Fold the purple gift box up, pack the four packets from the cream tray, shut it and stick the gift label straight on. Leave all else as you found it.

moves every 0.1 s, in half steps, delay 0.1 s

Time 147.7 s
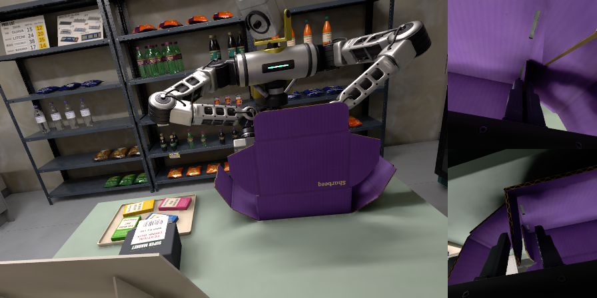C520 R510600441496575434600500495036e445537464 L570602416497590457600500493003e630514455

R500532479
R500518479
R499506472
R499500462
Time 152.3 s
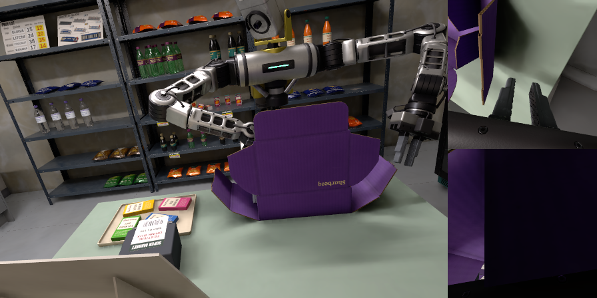C520 R510606418497576435600500495003e446535462 L610591419458585468590543495022e669518492

L493512498
Le496496493
hold
hold
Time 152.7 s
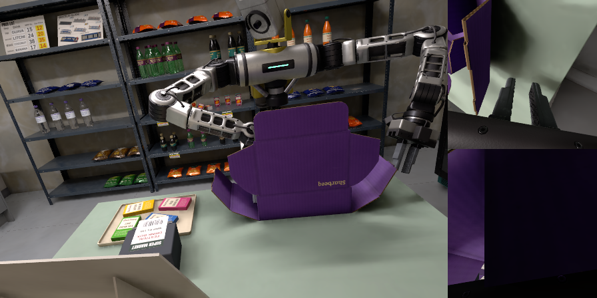C520 R510606418497576435600500495003e446534462 L609595419457585468590544495022e669519491

hold
hold
L498500501
hold
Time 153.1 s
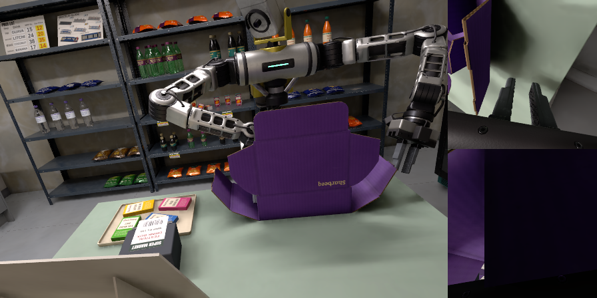C520 R510606418497576435600500495003e446534462 L609595419457585468590544495022e669518490

hold
hold
L480488501500500500540
L459476504502500499540
L446466501501500492538
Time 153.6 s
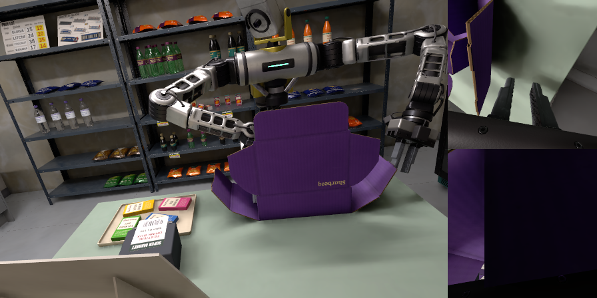C520 R510606418497576434600500495003e446534462 L607594419457584468590544495038e669518490

L442460500498500486500e480478467
L433462502500500482500e470476455
L425470501500500479500e455466441
L419482500499500477500e438464430
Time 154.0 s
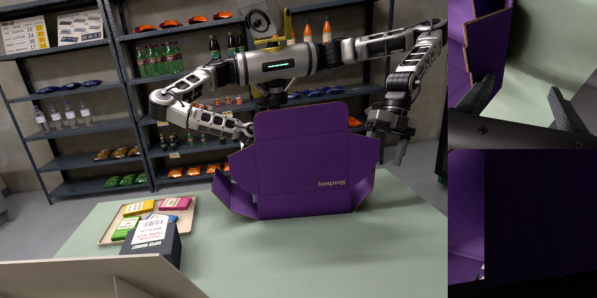C520 R510606418497575434600500495003e446534462 L596587420463587468593537495076e664513483

L418492502499500477500e428470427
L419504503499500480500e419476430
L426516502499500480500e413484435
L443532501495498478500
